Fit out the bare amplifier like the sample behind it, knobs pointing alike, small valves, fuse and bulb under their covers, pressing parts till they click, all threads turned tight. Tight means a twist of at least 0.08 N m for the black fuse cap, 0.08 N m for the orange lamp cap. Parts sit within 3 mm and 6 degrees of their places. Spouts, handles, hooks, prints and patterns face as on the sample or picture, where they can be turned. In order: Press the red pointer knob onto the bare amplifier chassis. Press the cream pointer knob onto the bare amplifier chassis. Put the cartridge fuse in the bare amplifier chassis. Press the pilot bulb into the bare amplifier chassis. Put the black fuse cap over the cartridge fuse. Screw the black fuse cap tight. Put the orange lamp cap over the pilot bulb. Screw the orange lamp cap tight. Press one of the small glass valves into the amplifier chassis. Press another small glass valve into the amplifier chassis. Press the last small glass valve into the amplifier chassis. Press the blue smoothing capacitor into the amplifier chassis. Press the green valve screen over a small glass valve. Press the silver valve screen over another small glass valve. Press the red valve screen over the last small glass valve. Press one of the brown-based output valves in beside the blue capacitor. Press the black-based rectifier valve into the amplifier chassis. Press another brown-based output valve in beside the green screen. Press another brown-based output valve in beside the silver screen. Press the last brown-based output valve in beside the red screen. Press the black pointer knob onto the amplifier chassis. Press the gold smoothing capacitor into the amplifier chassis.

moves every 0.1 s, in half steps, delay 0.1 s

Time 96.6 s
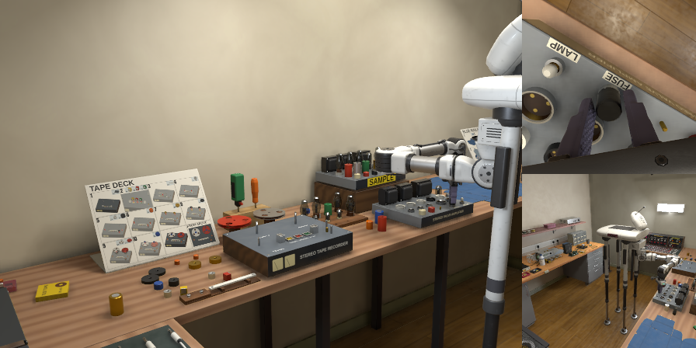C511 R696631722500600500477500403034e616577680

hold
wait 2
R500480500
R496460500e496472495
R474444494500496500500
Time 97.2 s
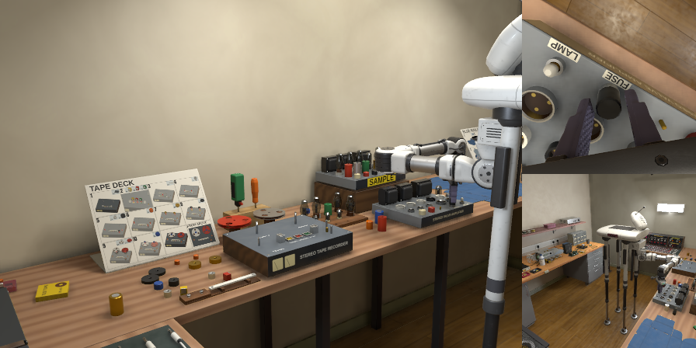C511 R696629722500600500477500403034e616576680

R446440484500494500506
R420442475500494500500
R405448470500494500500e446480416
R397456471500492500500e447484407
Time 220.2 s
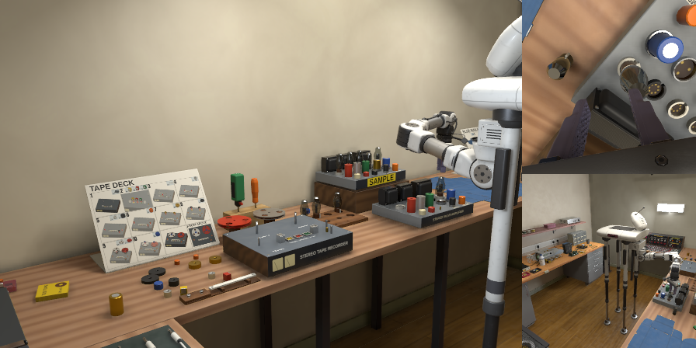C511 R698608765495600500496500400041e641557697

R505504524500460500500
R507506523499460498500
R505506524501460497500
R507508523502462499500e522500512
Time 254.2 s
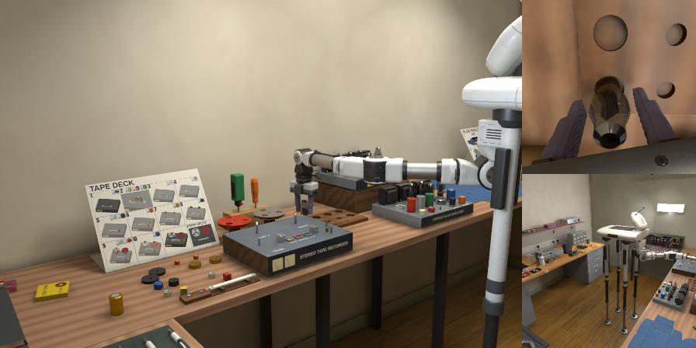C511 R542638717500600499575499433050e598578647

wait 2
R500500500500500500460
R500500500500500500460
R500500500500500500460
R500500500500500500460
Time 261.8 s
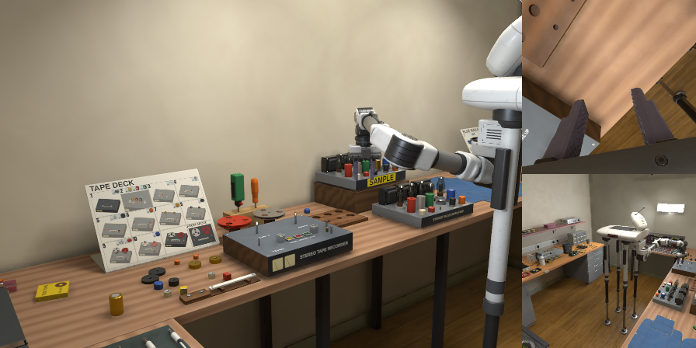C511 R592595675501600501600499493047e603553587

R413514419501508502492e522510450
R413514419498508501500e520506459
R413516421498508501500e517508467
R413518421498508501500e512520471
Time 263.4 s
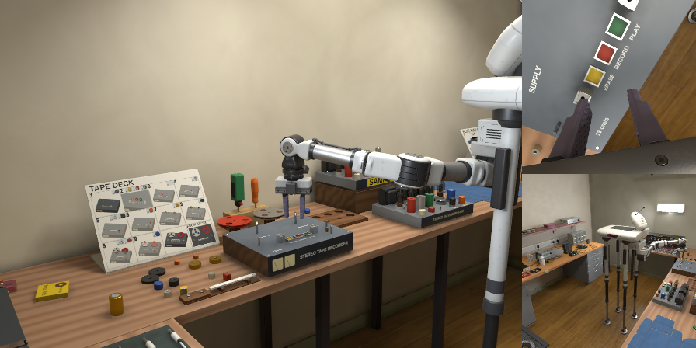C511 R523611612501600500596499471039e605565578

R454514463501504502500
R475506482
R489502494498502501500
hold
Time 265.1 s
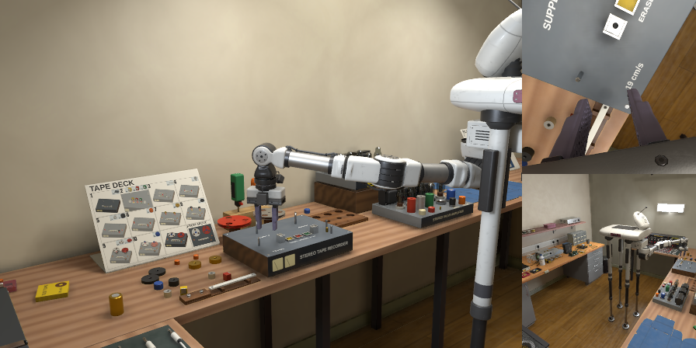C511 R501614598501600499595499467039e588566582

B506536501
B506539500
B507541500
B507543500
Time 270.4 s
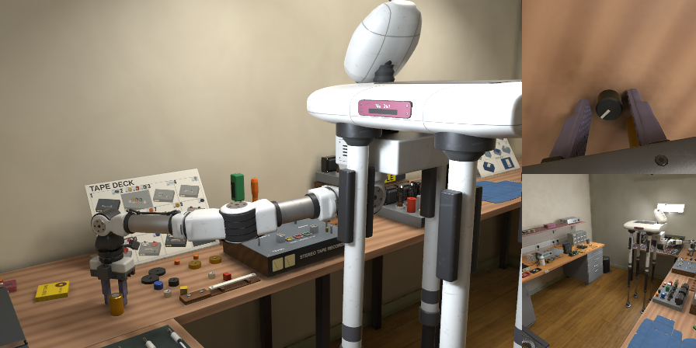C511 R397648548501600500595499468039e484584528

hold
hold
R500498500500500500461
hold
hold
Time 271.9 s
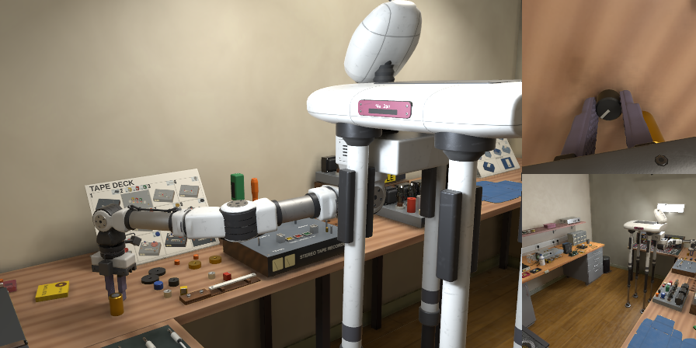C511 R398644550501600499594499467024e485583528

R538424523502510499500e518460460
R558422536500512500500e525464451
R574428547500514500500e529468449
R587442553502514499500e532474448
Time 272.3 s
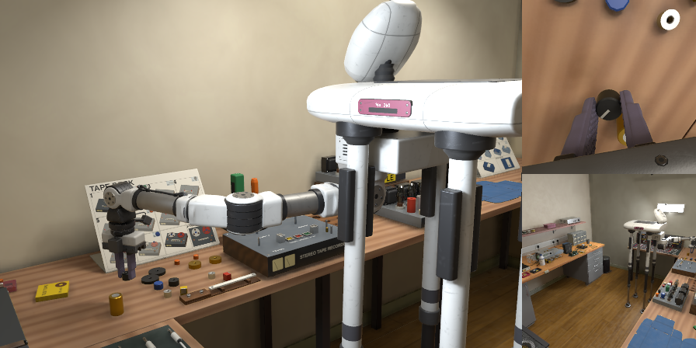C511 R406630555500600500592500461024e488576520

R593448557501514497500e528478458
R596454560501512497500e528482463
R597464562501512497500e523486471
R597466562502514499500e517488478
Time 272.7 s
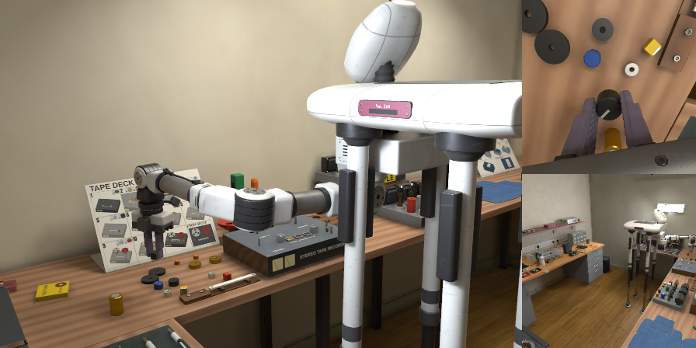C511 R425620566500600500588500453024e494571511

R599470561499514498500e515486483
R600474563499514498500e511486489
R600476563501514497500e508488492
R601478562502514499500e505490496
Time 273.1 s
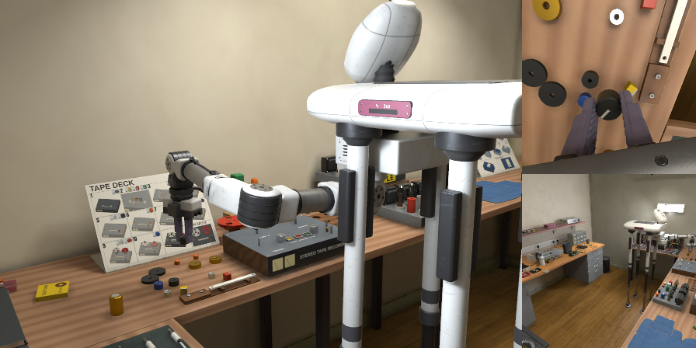C511 R444614578500600500583500444024e497568507

R601478562502514499500e499492503
R602482564501514497500e493492509
R600484565501514497500e488486518
R602486564499514498500e484484524
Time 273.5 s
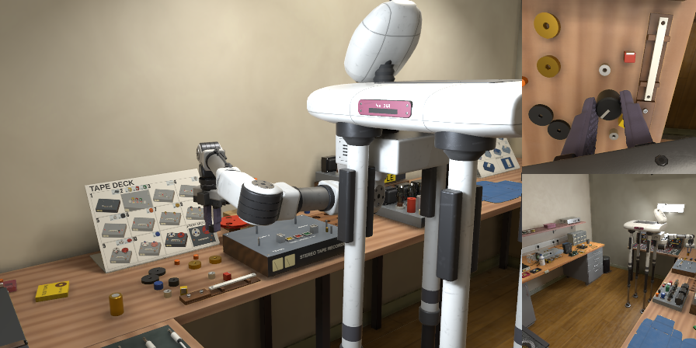C511 R464610590500600501577500437024e498566507

R601484562500514500500e481486527
R601486562500514500500e477486533
R601488562501514497500e474480543
R604490563501514497500e471478551
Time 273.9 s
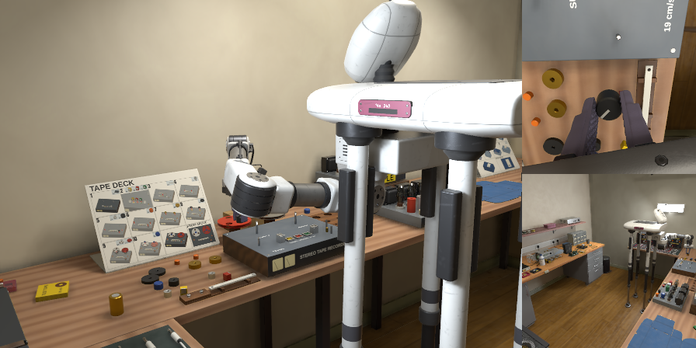C511 R484607602500600500571500430024e494562512

R603490561502512499500e471476560
R603490561500512500500e467474572
R603492561499514498500e466472581
R601492562501514497500e472466589
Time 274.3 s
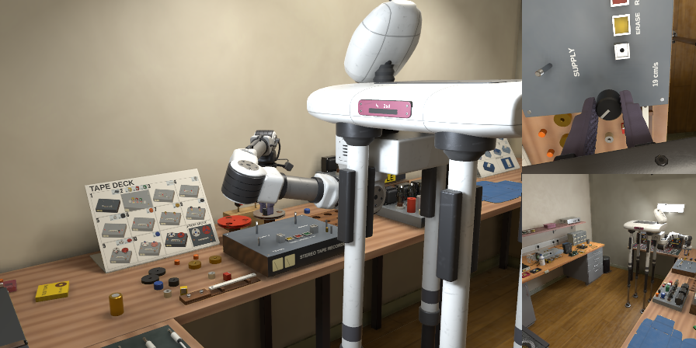C511 R505605614500600500565500424024e488557524

R602494559502514499500
R602494559500514500500
R603494561500514500500
R603496561499514498500e494462622
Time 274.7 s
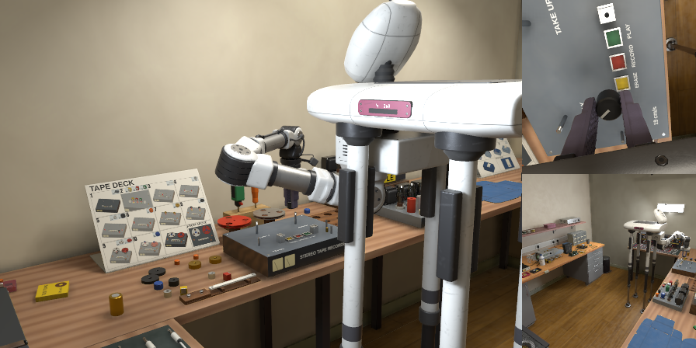C511 R525603626500600500557500418024e483551544

R604496559501514497500e501470623
R602498559502512499500e503498637
R602498559502512499500e511506642
R602500559500514500500e524494637
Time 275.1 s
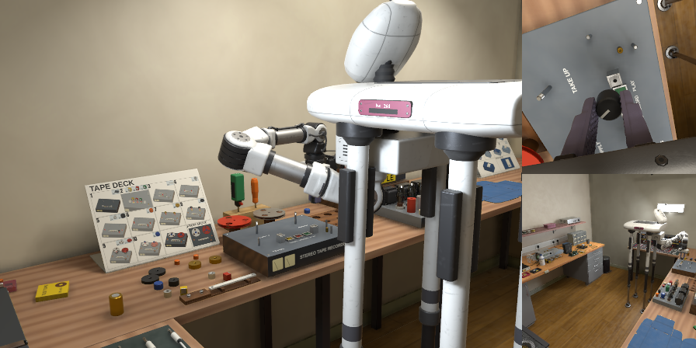C511 R546603638500600500549500413024e483546570

R604498559500514500500e536500639
R604498559500514500500e542516638
R604500559502514499500e553512629
R604502559502514499500e565498616
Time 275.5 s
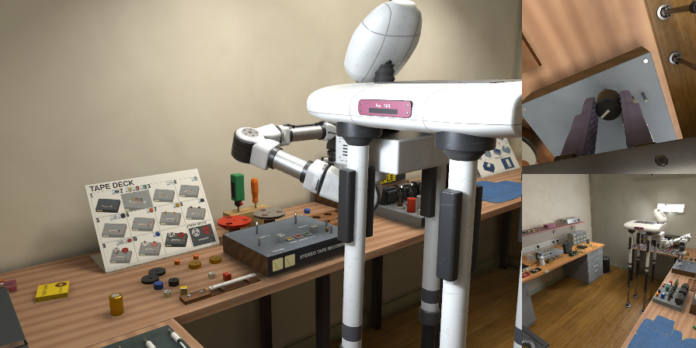C511 R567603649500600499540499409024e489547598

R604502557502514499500e573490604
R604502557500512500500e582492598
R604504557500512500500e586496592
R606504558502514499500e589500584
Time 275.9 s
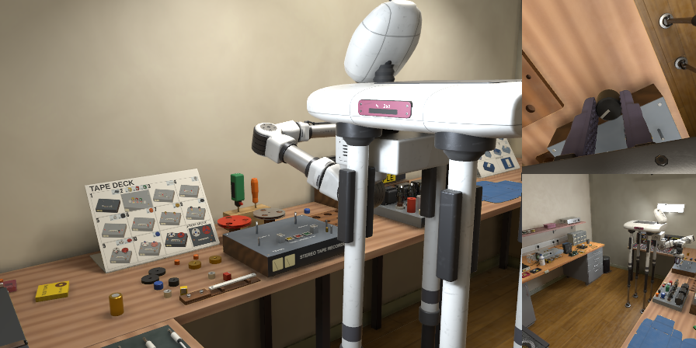C511 R587603661499600499532499405024e504546620

R606504558502514499500e592502577
R604506557502514499500e596506571
R604506557500514500500e598510564
R604508557499514498500e601512556
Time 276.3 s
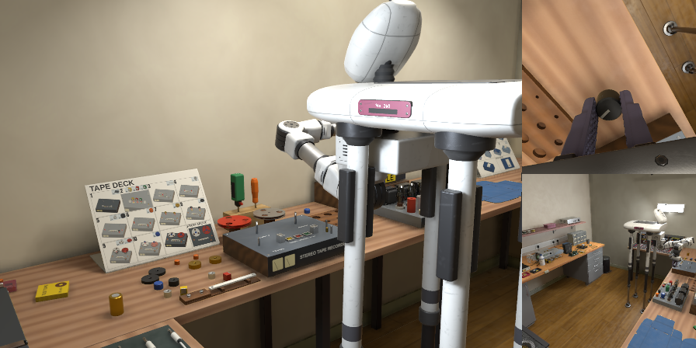C511 R608604672499600499523500403024e523546636

R604508557502514499500
R604510557502514499500
R605510556502514499500e610522537
R604512557502514499500e614520529
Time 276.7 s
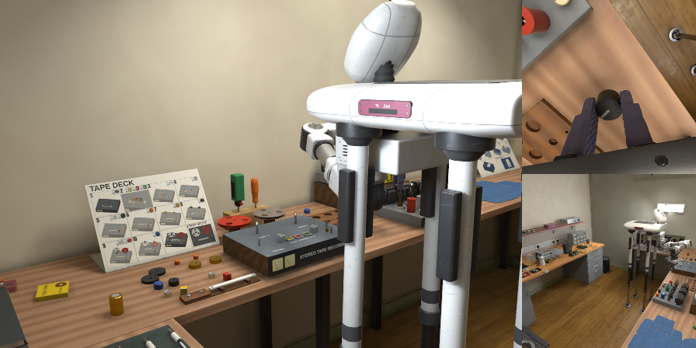C511 R629606683499600499513499401024e544549647

R604514557502514499500e619524522
R604518557502512499500e625524513
R603520555502512499500
R596522554502512499500
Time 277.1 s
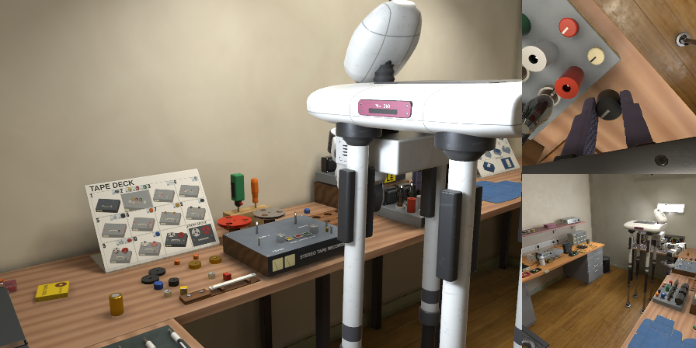C511 R650610694499600499504500400024e568554651

R586528547502512499500
R565532538502510499500
R543530526502508499500
R518520517
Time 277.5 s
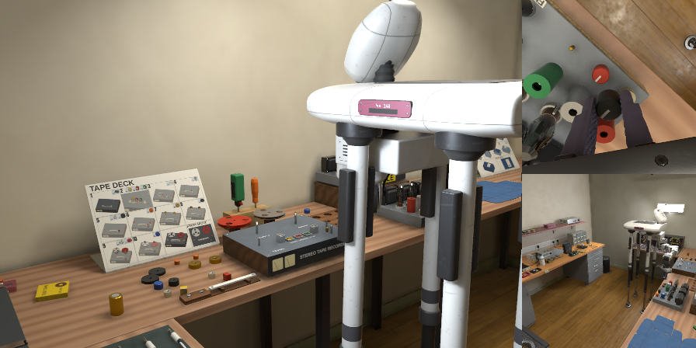C511 R667615702498600500496500400024e593561649

R505508507
hold
hold
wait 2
B501494500
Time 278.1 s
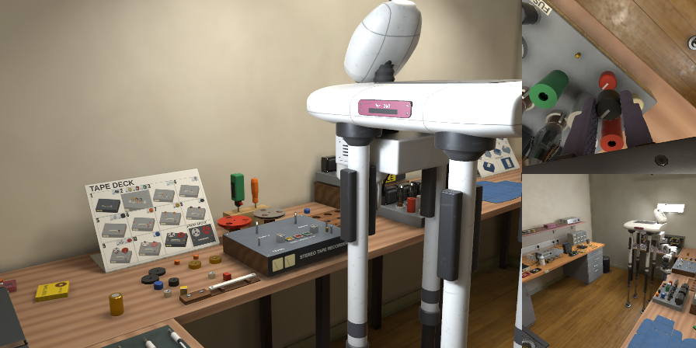C511 R668617703499600501495501400024e597563648

B502485500
B504475500
B504470500
B504471500
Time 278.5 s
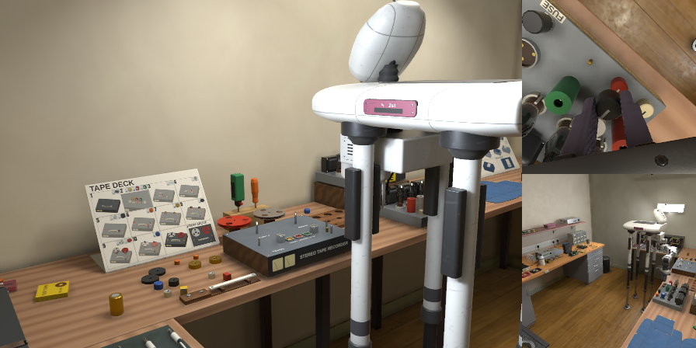C511 R673617708499600501495501400024e600563652

B503478500
B502489500
hold
hold
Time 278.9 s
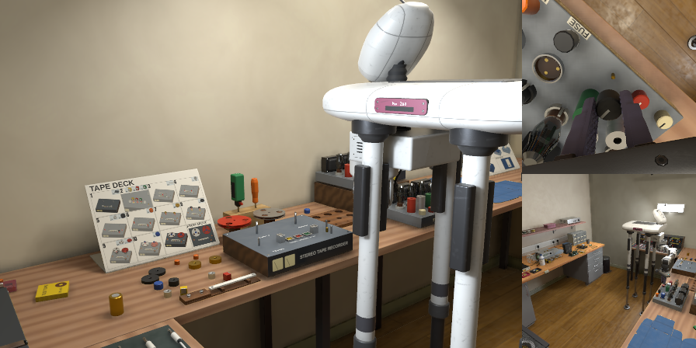C511 R679617713499600500495500400024e607563658

hold
hold
hold
hold
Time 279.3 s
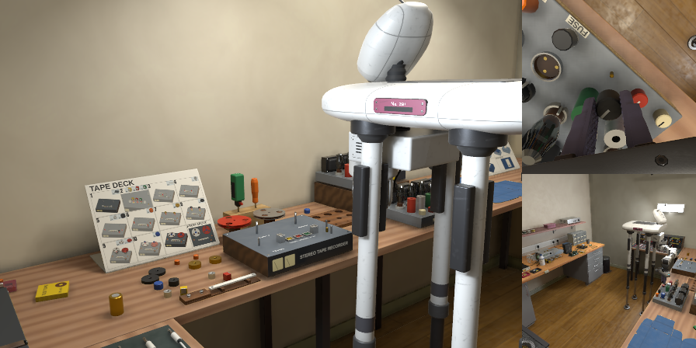C511 R678617713499600501495500400024e607563658

R504500494500502500500
R507500491
R505500491497502499500
hold
hold
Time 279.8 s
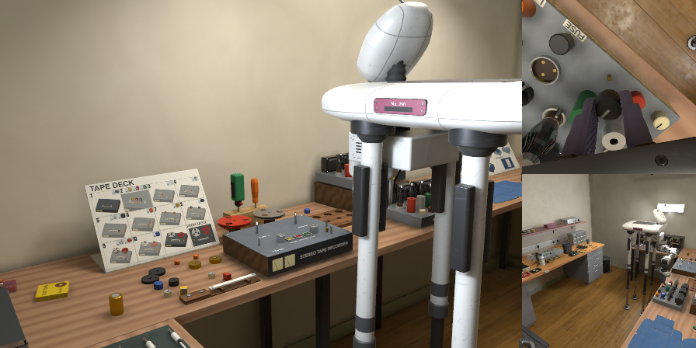C511 R679617711499600500494500400024e607563658

hold
R500520500
R500538500
R500552500501500502500
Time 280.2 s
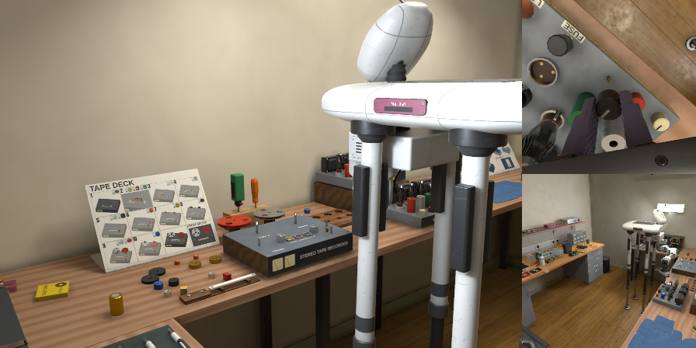C511 R679619711499600499494499400024e607563658

R501550502
R501550502
R500548500
R500538500
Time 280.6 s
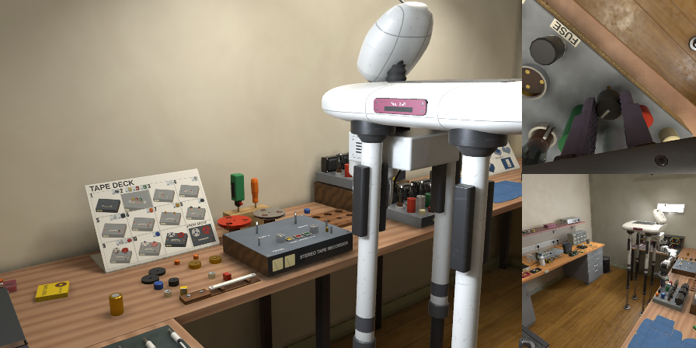C511 R679629711498600500494500400024e606569659

R500528500e498508501
R500520500
R500520500
R500522500
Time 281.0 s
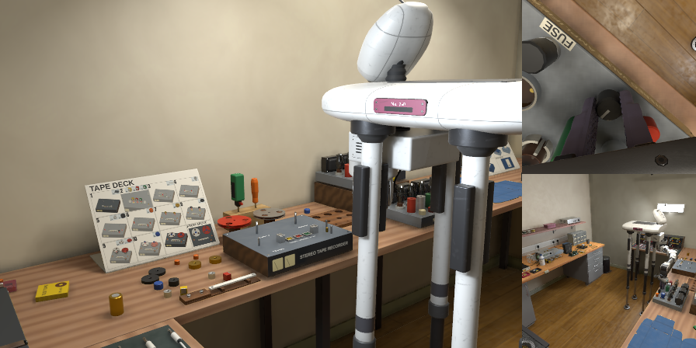C511 R679635711499600500494500400024e606571659

R500522500
R500524500
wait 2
R500530500
R500534500
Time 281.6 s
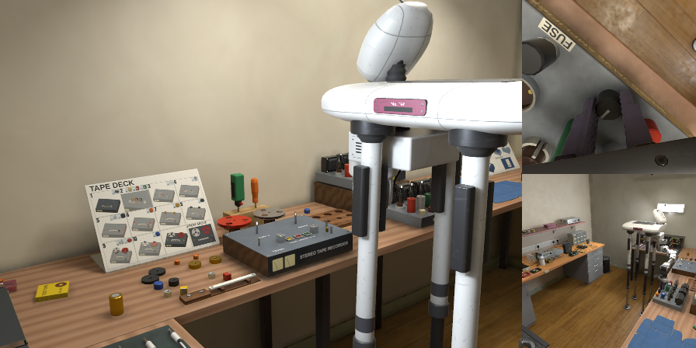C511 R679635711499600500494500400024e606572659

hold
hold
R500516500
R500502500
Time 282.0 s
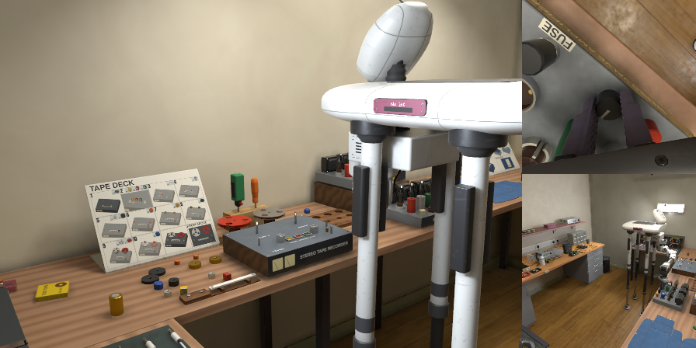C511 R679635711499600501494501400024e606572659

R500498500
hold
R500498500
hold
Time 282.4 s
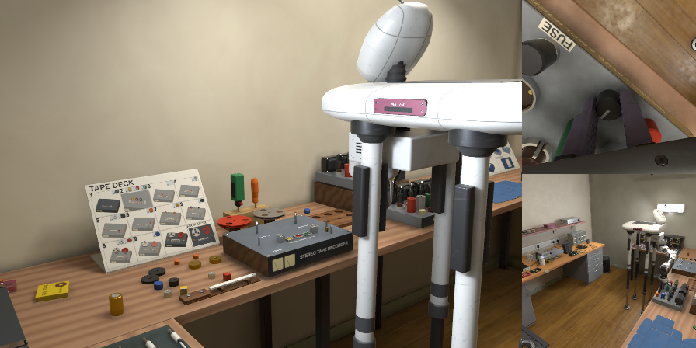C511 R679635711499600500494500400024e606572659

hold
R500500500500500500511
hold
hold
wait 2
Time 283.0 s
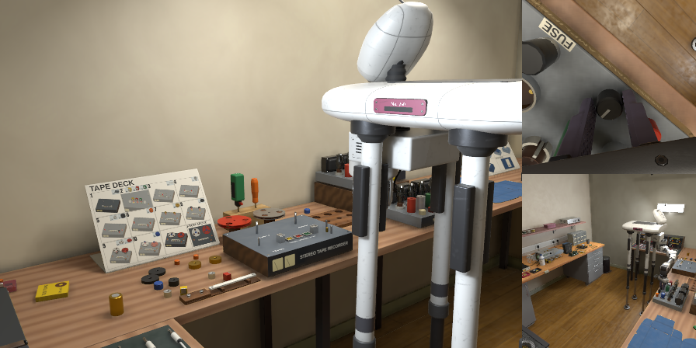C511 R679635711499600500494500400035e606572659

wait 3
R500482500
R500466500500500500465
R500468500
hold
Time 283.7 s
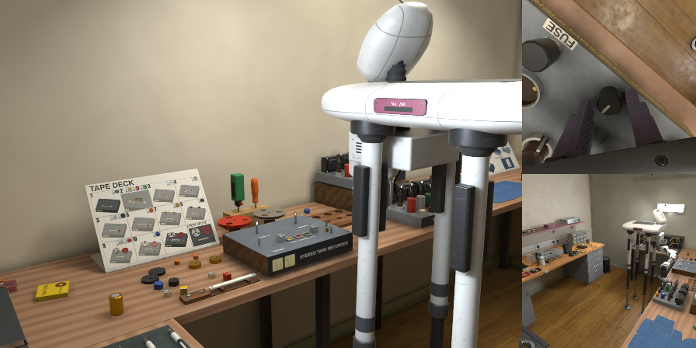C511 R679632711499600500494500400035e606571659

hold
hold
hold
hold
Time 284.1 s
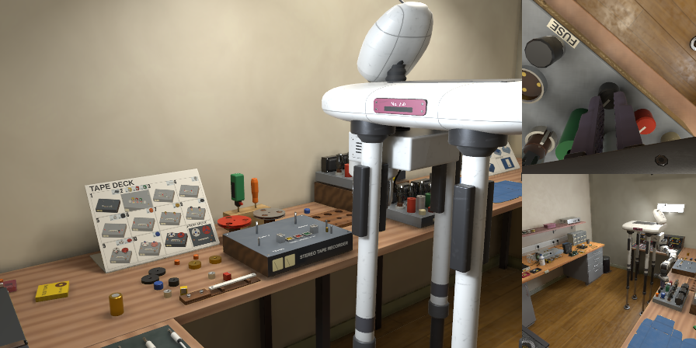C511 R679630711499600500494500400005e606570659

hold
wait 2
R502506499
R502512499e497498499
R500520500
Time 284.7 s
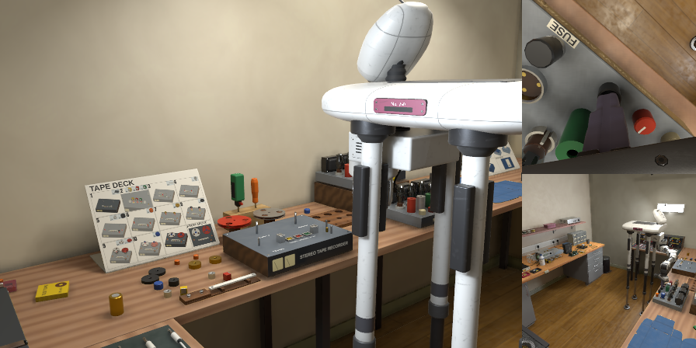C511 R679630711499600500494500400000e606570659

R498520501
R498530501500500500500
R498538501
R498540501
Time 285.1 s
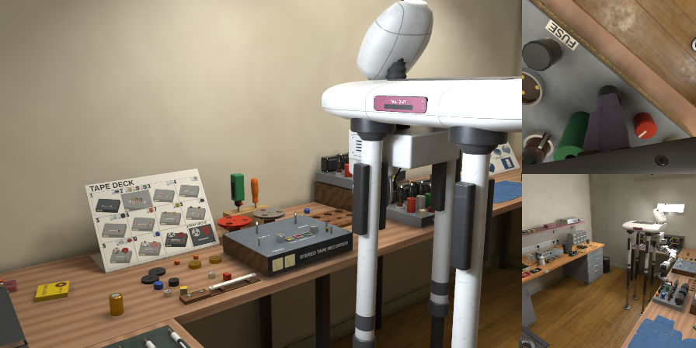C511 R679631711499600501494500400000e606570659

hold
R498538501
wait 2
R498516501
R498498501
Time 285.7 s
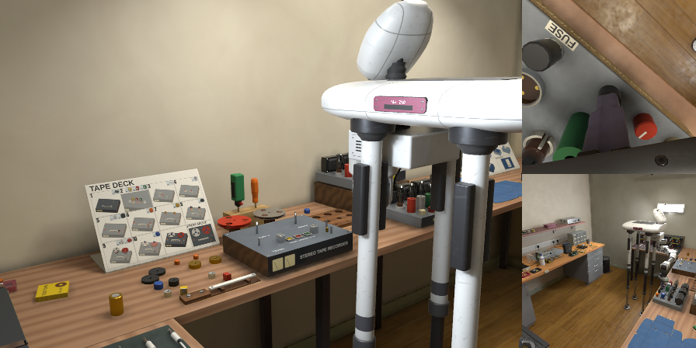C511 R679632711499600501494501400000e606571659

R498492501
hold
hold
hold
